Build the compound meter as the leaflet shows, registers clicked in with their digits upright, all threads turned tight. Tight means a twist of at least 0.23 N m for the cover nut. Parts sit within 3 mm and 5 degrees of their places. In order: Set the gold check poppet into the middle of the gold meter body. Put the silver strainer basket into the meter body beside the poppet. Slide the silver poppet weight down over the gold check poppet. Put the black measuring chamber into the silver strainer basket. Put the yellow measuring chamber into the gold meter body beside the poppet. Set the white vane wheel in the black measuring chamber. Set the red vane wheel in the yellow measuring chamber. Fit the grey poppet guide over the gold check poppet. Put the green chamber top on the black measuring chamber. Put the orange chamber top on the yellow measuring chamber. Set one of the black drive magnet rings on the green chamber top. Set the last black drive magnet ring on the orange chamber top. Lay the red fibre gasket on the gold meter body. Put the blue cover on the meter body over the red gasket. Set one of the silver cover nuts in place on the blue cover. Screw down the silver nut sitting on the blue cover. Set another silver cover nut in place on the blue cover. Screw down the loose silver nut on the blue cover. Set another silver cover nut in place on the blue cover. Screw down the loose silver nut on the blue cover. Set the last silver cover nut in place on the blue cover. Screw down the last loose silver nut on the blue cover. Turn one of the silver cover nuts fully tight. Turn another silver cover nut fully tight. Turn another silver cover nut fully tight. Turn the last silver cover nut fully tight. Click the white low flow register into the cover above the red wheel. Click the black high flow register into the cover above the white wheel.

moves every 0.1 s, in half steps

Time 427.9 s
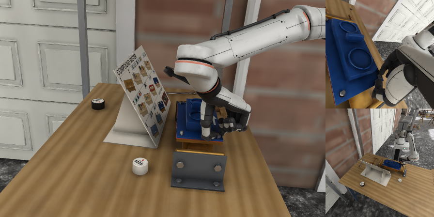C523 R546601436504600503580495560005t525549654i525588658m509562605r486557593l469555585e617515439

R528496498
R508496530
R484498538
R468500530
R478504504
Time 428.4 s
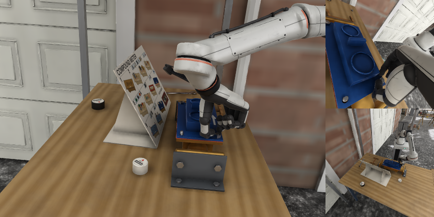C523 R545601440504600503580495560003t525549654i525585657m509562605r486557593l469555585e617514441

R496502474
R520498466
R538498468i500497499
R532498480
Ri500498499
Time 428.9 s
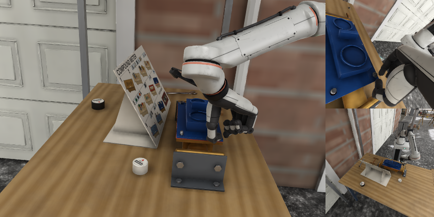C523 R550601433503600503580496560003t525549654i525585657m509562605r486557593l469555585e619511438

Ri500499500
hold
hold
R500498518
R496498536
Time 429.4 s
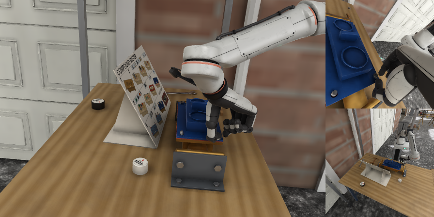C523 R550601435504600503580496560004t524548655i525584657m509562605r486557593l469555585e619510438

R482498540
R470500530
R478504502
R496500472
R520498464
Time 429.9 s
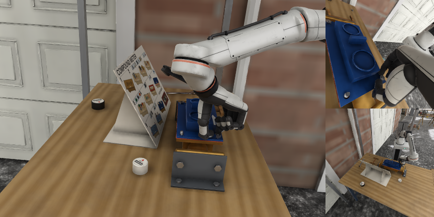C523 R545601438504600503580495560004t525549654i525587658m509562605r486557593l469555585e616516440

R538498470
R528498498
R508496530
R484498538
R470500530
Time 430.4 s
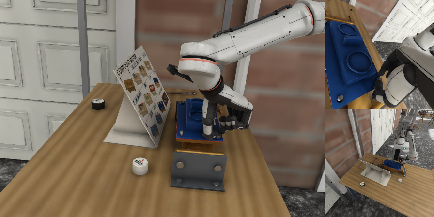C523 R547601439503600503580496560005t524547655i525585657m509562605r486557593l469555585e619511440

R478504504
R496500472
R520498464
R538498468
R528498498
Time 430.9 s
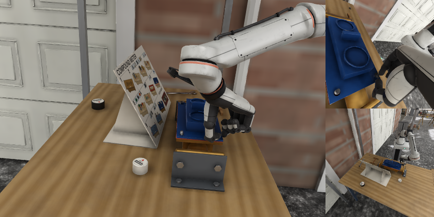C523 R548601434504600503580495560004t525549654i525586657m509562605r486557593l469555585e618512438

R508496530
R484498538
R470500530
R478504504
R496500472
